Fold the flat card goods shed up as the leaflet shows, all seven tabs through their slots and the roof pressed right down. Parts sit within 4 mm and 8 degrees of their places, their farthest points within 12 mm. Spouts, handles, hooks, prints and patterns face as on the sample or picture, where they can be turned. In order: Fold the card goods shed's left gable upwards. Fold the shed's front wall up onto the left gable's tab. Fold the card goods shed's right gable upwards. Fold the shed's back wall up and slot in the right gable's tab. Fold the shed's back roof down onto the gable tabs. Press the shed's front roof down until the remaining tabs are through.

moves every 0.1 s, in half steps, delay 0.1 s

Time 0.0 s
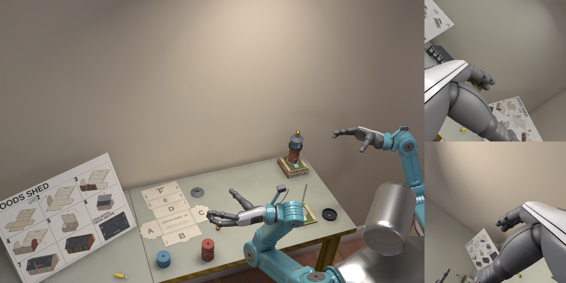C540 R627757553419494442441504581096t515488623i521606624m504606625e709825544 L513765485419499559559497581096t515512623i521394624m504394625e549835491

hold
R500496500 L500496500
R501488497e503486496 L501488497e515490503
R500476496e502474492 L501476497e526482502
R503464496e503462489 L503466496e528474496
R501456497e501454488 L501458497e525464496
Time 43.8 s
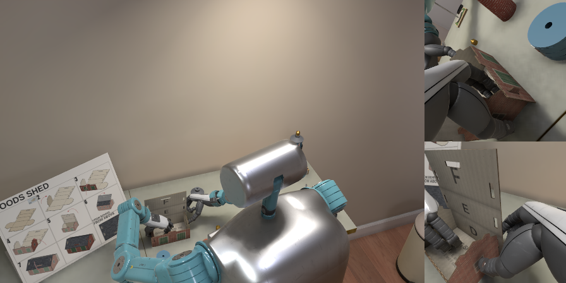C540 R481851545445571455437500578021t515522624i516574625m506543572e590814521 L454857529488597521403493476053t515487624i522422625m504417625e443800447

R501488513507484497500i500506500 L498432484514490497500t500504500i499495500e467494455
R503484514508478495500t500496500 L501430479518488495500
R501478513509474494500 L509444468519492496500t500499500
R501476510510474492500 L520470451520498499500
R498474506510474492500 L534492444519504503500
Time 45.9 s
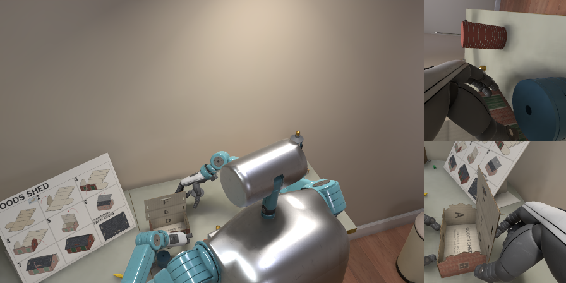C540 R482835549486587452404500528036t515512624i515581625m506543574e577796538 L472854517485579560403499477069t515495625i521411626m504411625e443810415

R507502478506500499500e521502504 L499488504
R508502474515500495500
R510502471520500494500 L500500500
R508506469520500494500
R507512471520500494500
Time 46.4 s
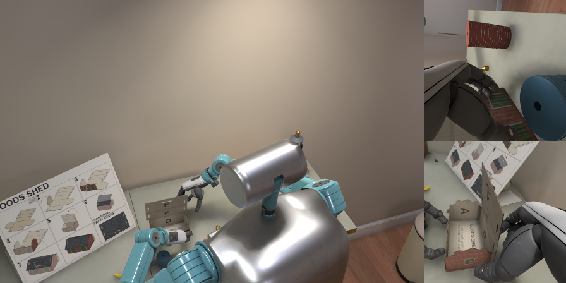C540 R484836544488591461404500528036t515512624i515582625m506543574e582796538 L472852518487579560402500478069t515495625i521411626m504411625e442810416

R505514474519500493500
R505516482515500495500
R503516488512498496500
R503518492
R502520494502500497500i500498501
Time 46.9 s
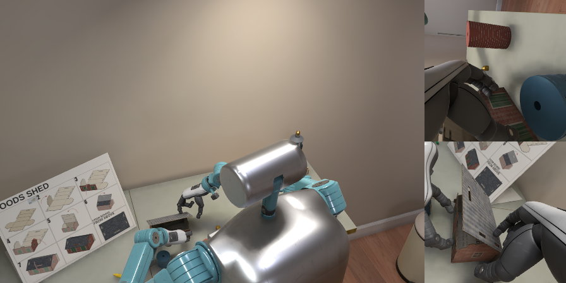C540 R485839539492597476404499528036t515512624i515582625m506543574e584798538 L471852518487579560402500478069t515495625i521411626m504411625e442810416

R502520497
hold
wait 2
Ri500498500 Lm499500500
hold
Ri501498499
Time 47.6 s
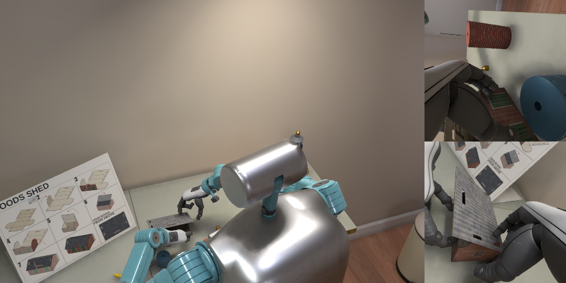C540 R485840539491597477404498528036t515512625i515582625m506543574e585798537 L472852518487579560402500478069t515495625i521411626m504411625e442810416

L498500503
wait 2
R502508497 L502476482496500499500
Ri500497501 L504452462492502497500
Ri500496501 L504436457489500498500
R501508498499498497500 L503428466488496497500m501500500
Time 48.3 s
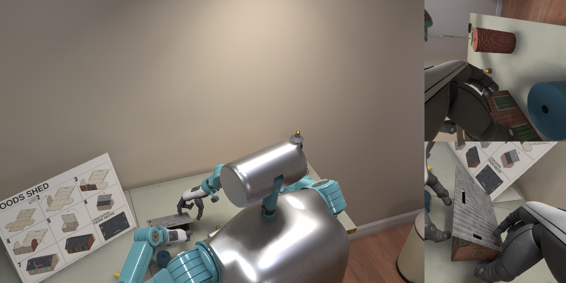C540 R485841539492597477404499528036t515512625i515583625m506543574e585798537 L472847514488581558402500479069t515495625i521411626m503411625e440808414

L500420486486494496500
Ri501496500 L493422503486492496500
L487436523489492498500
L482456538494494498500
L479486551494496498500
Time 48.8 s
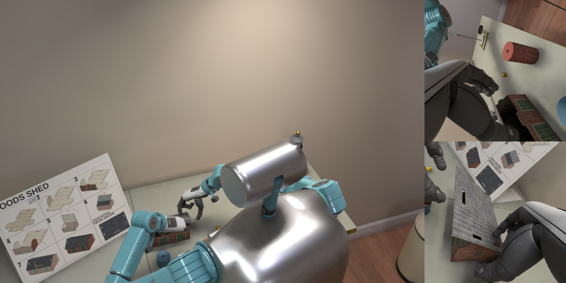C540 R485840539492597478404498528036t515512625i515582625m506543574e584798537 L471828511487587548404500473069t515495625i521411626m504411625e434802419

L479514553494496498500
L484538542
L491552525
L497550508
L502540497
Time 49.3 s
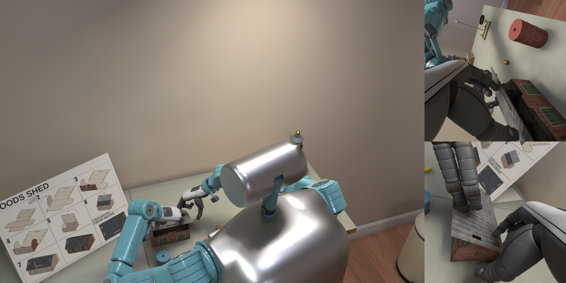C540 R485840539492597478404498528036t515512625i515582625m506543574e584798537 L467832522487589544404500471069t515495625i521411626m504411625e436802428

L503536492i500501499
L502532494
L499526497
L499522502
L499518504
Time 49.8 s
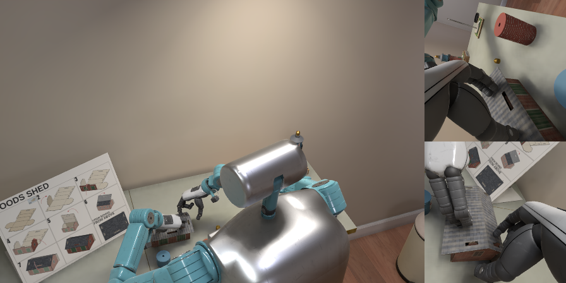C540 R485840539492597478404498528036t515512625i515582625m506543574e584798537 L467841521487588545404500471069t515495625i521412625m504411625e438805426

L498518506
L496522507i501499501
L495526508
Lt501497500i501498501
R498502503500500500500 L498502503500500500500t501496500i501497501
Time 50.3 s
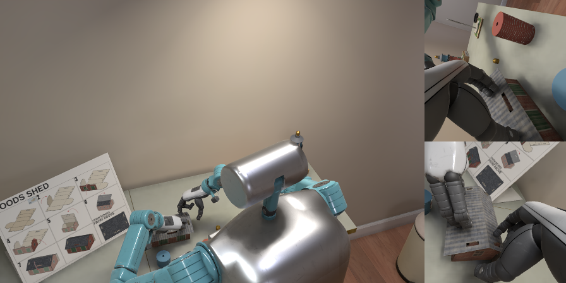C540 R485840538492597478404498528036t515512625i515583625m506543574e584798537 L467842521487588545404501471070t515497624i521413625m504412625e438805426

Ri502495500
Li501497500
Ri501497500
hold
R500504500
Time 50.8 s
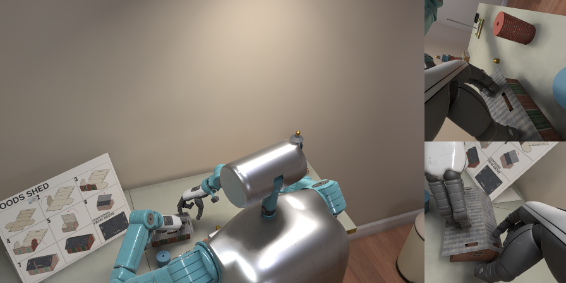C540 R485840539491597478404498528035t515512625i516580625m506543574e585798537 L467842521487588545404501471068t515495624i522412626m504412625e438805426

R499508502i500498500 Li500498500
R501510503 L499504504
R501510503i500499500 L498508506i499498500
L497512508t500499501
Ri499500500 L498516511
L497518512i499498499
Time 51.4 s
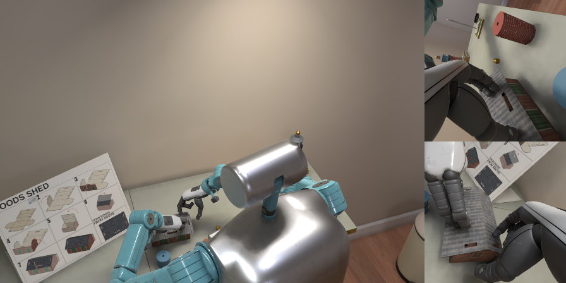C540 R485841539491597478404497528035t515512625i516579625m506543574e584798537 L467842521487588546404501471068t515495624i521412626m504412625e438805426

Ri500501500 L495520511
L496510507m500500501
Lt501492500i500505501m499502501
Lt501487500i500509501m500504501
Ri500501501 Lt501486499m500504500
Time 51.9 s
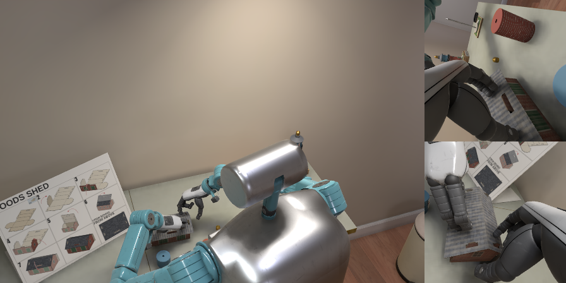C540 R485841539491597478404497528035t515512625i515581625m506543574e585798537 L467843523487588546404501471069t515495625i520411625m505413625e439805427

R500508500 L498506503t501489499i500505500m500503500
R500506500i501502501 L499500502t500495500i500501500
R503488502500502500500t500494500i501508500 L497478491497498498500t500501501i501497500m500500501
R508466505502504504500t500490500i501514499 L491448477495496492500t500511501i501490500m500494501
R527444510505506510500i500510499 L471432464494494487500t500518500i500485500m500488501
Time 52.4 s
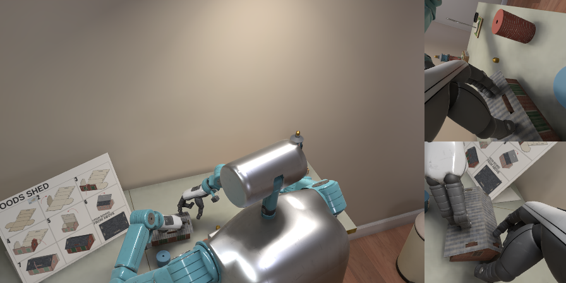C540 R485840540491597478404497528038t515511625i515584626m506543574e585798537 L467841522487589545404501471054t515485625i521418626m504415625e438805427

R553434513507508514500i499504500 L445436452494492484500t500517499i500487500m500489500
R567444515506510513500i499499500 L435450453493494486500i500493499
R563460513505508510500 L440466461496494488500
R541480507503504507500i500499500 L460482477498496492500
R515494503 L482494491
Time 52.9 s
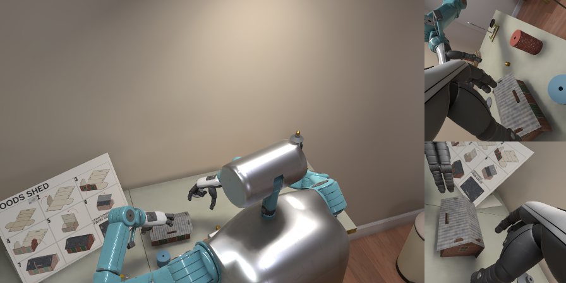C540 R497826543479597485408485535051t515502625i515592625m506543574e602795539 L455827511496591540407511465088t515504624i521402625m504402626e430798417

R502500501
hold
hold
hold
hold
L501502498
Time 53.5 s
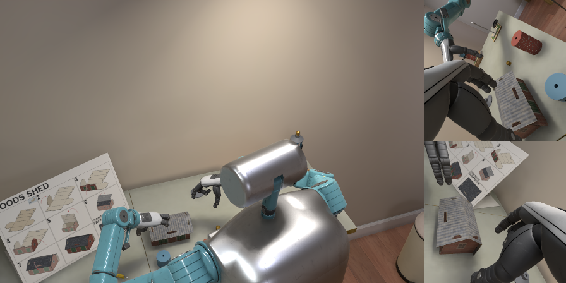C540 R499825543478596485408484535051t515502625i515592625m506543574e604795538 L453826510497592540407513464088t515505624i521402625m504402625e430797416

hold
hold
L500500500
hold
hold
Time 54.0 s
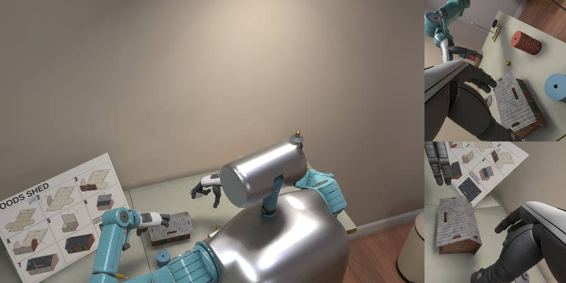C540 R499825543478596485408484535051t515502625i515592625m506543574e604795538 L453826509497592540407513464088t515505624i521402625m504402625e430797415

hold
hold
hold
hold
hold
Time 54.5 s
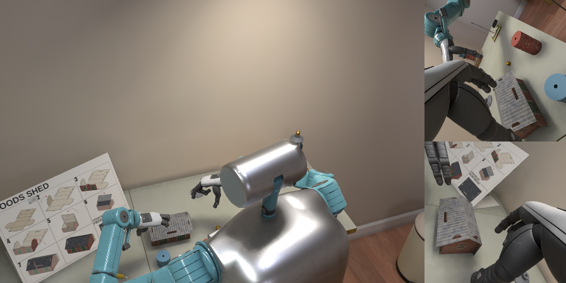C540 R499825543478596485408484535051t515502625i515592625m506543574e604795538 L453826509497592540407513464088t515505624i521402625m504402625e430797415

done
